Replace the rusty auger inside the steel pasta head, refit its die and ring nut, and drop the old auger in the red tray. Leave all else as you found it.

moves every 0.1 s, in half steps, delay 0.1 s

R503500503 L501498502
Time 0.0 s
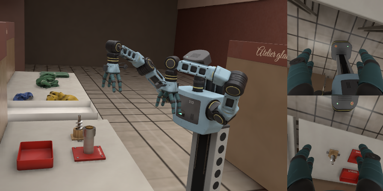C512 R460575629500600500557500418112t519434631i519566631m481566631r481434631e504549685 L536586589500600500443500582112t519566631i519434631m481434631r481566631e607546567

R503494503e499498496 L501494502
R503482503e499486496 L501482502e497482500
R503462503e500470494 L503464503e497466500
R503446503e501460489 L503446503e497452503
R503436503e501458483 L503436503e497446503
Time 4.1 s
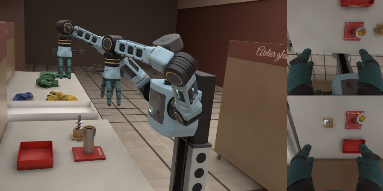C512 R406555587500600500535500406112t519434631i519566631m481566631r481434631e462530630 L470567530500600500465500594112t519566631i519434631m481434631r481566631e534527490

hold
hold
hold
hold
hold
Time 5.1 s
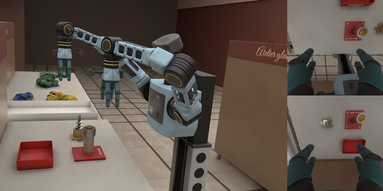C512 R409559584500600500530500405095t519445631i519556632m481556632r481444632e463528634 L471570526500600500472500596096t519555631i519444632m481444632r481556631e536530486

R578576446500530500500t500511500i500490500m500490500r500511500e503492531 L525570425500550500500t500489500i500511500m500511500r500489500
R581580443500532500500t500510500i500489500m500489500r500511500 L524570424500552500500t500489500i500511500m500511500r500489500
R581580443497532500500t500504500i500493500m500493500r500506500 L524566429500548500500t500489500i500510500m500510500r500489500
R581582443497532500500t500513499i500479499m500479499r500521499 L523558438498544501500t500496500i500510500m500510500r500490500
R581582443497532500500t500503500i500496500m500496500r500505500 L519548449498536501500t500496500i500504500m500504500r500496500
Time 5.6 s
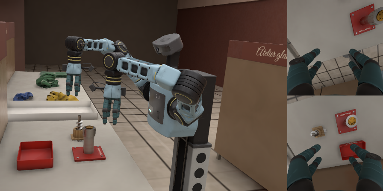C512 R425576573499600501508501400069t519458631i519543631m481543631r481457631e465525638 L476584511500600501508499600065t519539631i519458632m481458632r481541632e544543475

R579580445499532498500t500513499i500480497m500480497r500520497 L516538460497528500500i500504500m500504500r500496500
R572574448499530498500t500495500i500507500m500507500r500493500 L509524477499518498500t500493499i500509499m500509499r500491499
R564568455499528498500i500508500m500508500 Lt500499500i500502500m500502500r500498500
R554556464499522498500e526490459
R542544472499518498500e539482456 Lt500502500r500503500
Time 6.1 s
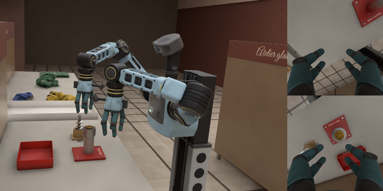C512 R440592561500600501486501401061t519461631i519538631m481538631r481462631e468524631 L478591504500600501524499597053t519535631i519466631m481466631r481534631e547548472

R528526484497512500500e534484466 L503498503
hold
hold
hold
R500500503
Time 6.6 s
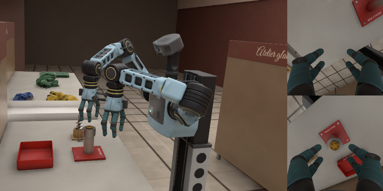C512 R445596558500600500480500402065t519459631i519541631m481541631r481459631e472522627 L478591504500600500524500597056t519536631i519464632m481464632r481536631e546548473

hold
hold
hold
R502498506 L504498505
R502498506
hold
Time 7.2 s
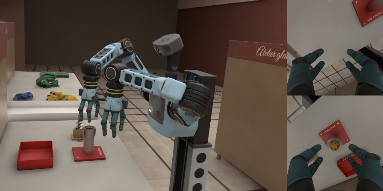C512 R444596558500600500480500402065t519459631i519541631m481541631r481459631e472522628 L478591504500600500524500597056t519536631i519464632m481464632r481536631e547548472

hold
hold
R503522503
R504548502
R504568502502500499500e494512478
R504572502e496512474 L500498503
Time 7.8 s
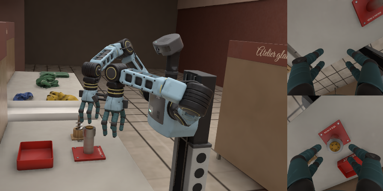C512 R445601558500600500480500402065t519459631i519541631m481541631r481459631e472523626 L478591504500600500524500597056t519536631i519464632m481464632r481536631e547548472

R503562503
R503550503
R501530504
hold
hold
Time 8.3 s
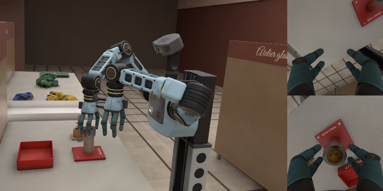C512 R445612558501600500480501402065t519459631i519541631m481541631r481459631e471525623 L478591504500600500524500597056t519536631i519464632m481464632r481536631e547547472

hold
hold
Rt500512500i500488500m500488500r500511500
hold
Rt500512500i500488500m500488500r500512500
Rt500504500i500496500m500496500r500505500
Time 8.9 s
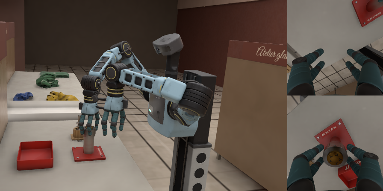C512 R445613558500600500480500402049t519468631i519533631m481533631r481466632e471525623 L478591504500600500524500597056t519536631i519464632m481464632r481536631e547547472

Rt500508498i500487497m500487497r500513497
Rt500519494i500471490m500470490r500529490
Rt500528489i500458480m500458480r500541480
Rm500459480r500541480
L503498503
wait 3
R503496503500476500500
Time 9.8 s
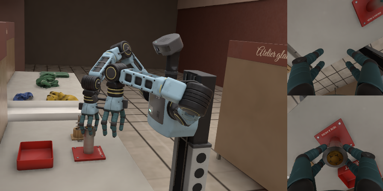C512 R445613558500600500480500402036t519474630i519527631m481527631r481472631e471525623 L478591504500600500524500597056t519536631i519464632m481464632r481536631e547548472

R503496503500434500500
R503496503500394500500
R503496503500372500500
R503496503500366500500
R503496503500364500500
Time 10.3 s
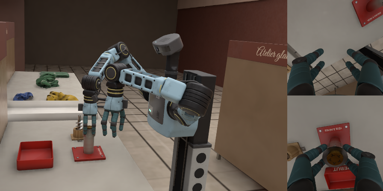C512 R445613558500600500539500408036t520474630i519527631m481527631r481473631e465528627 L478591504500600500524500597056t519536631i519464632m481464632r481536631e547548472

R503494503501364502500
R503494503501362502500
R501494502500362500500
R501494502500364500500e474528512
R501494502500364500500
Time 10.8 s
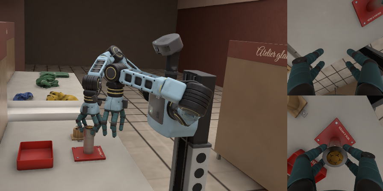C512 R445613558500600500599500484036t520474630i519527631m481527631r481473631e457535631 L478591504500600500524500597056t519536631i519464632m481464632r481536631e547548472

R501494502498364501500
R501494502500364500500
R501494502498364501500
R501494502498364501500
R503494503498362501500e485524507
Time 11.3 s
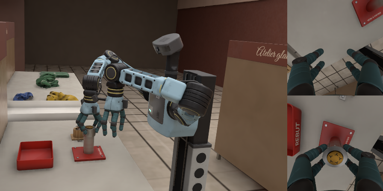C512 R445612558500600500567500574036t520474630i519527631m481527631r481473631e452542633 L478591504500600500524500597056t519536631i519464632m481464632r481536631e547548472

R501494502500362500500
R501492502500362500500
R503492503500364500500
R503492503498364501500i501460480m501461480r501539481
R503492503498364501500
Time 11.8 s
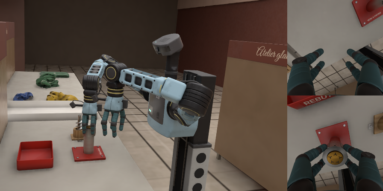C512 R445612558500600500482500598036t520474630i519527631m481527631r481473631e450546634 L478591504500600500524500597056t519536631i519464632m481464632r481536631e547548472

R503492503498364501500e491518502
R501492502500364500500i501461480m501461480r501539481
R501492502500362500500i501461480m501461480r501539481
R503492503500362500500i501461480m501461480r501539481
R503492503500364500500i501461480m501461480r501539481
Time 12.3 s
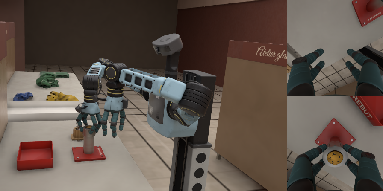C512 R445612558500600500407500538036t520474630i519527631m481527631r481473631e448551635 L478591504500600500524500597056t519536631i519464632m481464632r481536631e547548472

R503492503500364500500i501461480m501461480r501539481e494516500
R503490503500364500500i502460480m502461480r502539481e496514498
R503490503500362500500i502461480m502461480r502539481e496514498
R503490503500362500500i502461480m502461480r502539481e495516497
R503490503500364500500t498525491i502461480m502461480r502539481e495518497
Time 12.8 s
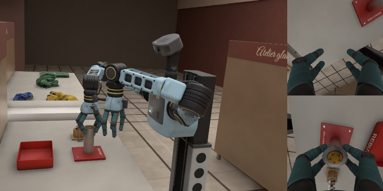C512 R445612558500600500425500434036t520474630i519527631m481527631r481473631e446556635 L478591504500600500524500597056t519536631i519464632m481464632r481536631e547548472

R503490503500364500500i502461480m502461480r502539481e495520497
R503490503500388500500i502460480m502461480r502539481e495522497
R503490503500430500500i502461480m502461480r502539481e496516495
Ri502461480m502460480r502539481
Ri502461480m502461480r502539481
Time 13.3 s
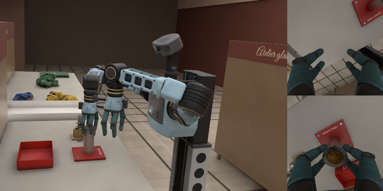C512 R445612558500600500494500400037t519474630i519527631m481527631r481473631e445560635 L478591504500600500524500597056t519536631i519464632m481464632r481536631e547548472

Ri502461480m502461480r502539481
Ri502461480m502461480r502539481
Rt499519494i502469487m502469487r502531488
R501494502t500507498i501489497m501489497r501511497
R501498502t500499500i500501500m500501500r500499500
Rt500497500i500503500m500503500r500497500
R503500503500506500500t500496500i500505500m500505500r500496500
R503500503500544500500t499493501i500507500m500507500r500494500
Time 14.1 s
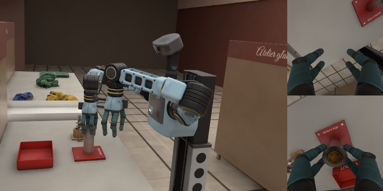C512 R445612558500600500496500400042t520471630i519529631m481529631r481470631e445560635 L478591504500600500524500597056t519536631i519464632m481464632r481536631e547547472

R503500503500586500500t499492501i500507500m500507500r500494500
R500500503500618500500t499496501i500504500m500504500r500497500
R500500503500632500500i500501500m500501500
R500498503500636500500e506482500
R503498503500638500500
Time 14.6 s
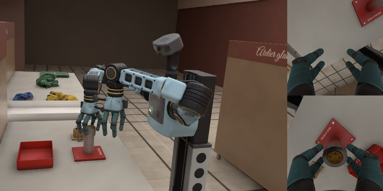C512 R445612558500600500441500419056t519464631i519536631m481536631r481464631e445559635 L478591504500600500524500597056t519536631i519464632m481464632r481536631e547547472

R503498503498638501500
R503500503498636501500
R503498503498636501500
R500498503499636498500e506482500
R501498502499636498500
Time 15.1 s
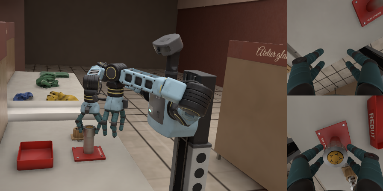C512 R445612558500600500400500507056t519464631i519536631m481536631r481464631e446555635 L478591504500600500524500597056t519536631i519464632m481464632r481536631e547548472

R501498502500638500500
R503500503500638500500
R503498503498636501500e510476496
R501500504498636501500
R501498502498636501500
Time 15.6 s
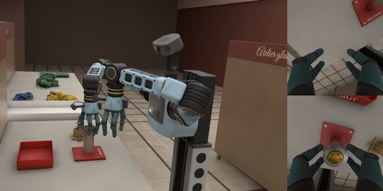C512 R445612558500600500453500588056t519464631i519536631m481536631r481464631e448551635 L478591504500600500524500597056t519536631i519464632m481464632r481536631e547548472

R500498503500638500500
R501498502500638500500
R500498503500636500500e515472493
R503498503500636500500
R503498503500636500500
